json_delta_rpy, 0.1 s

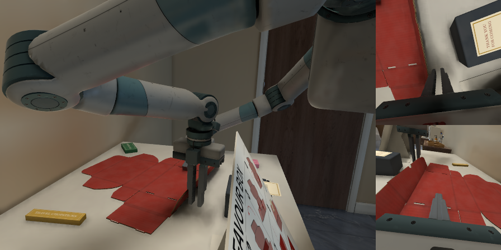R 552 -137 18, -15 89 -42, 99 17 1, 0. L 366 77 42, 2 0 -100, -99 -16 -2, 15. Base. Camera 55 575 393, 55 -80 -23, -82 -57 2

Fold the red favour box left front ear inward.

{"left": {"position": {"x": -0.3, "y": 0.6, "z": 0.0}, "rotation": {"roll": -0.1, "pitch": 0.2, "yaw": 0.0}}}
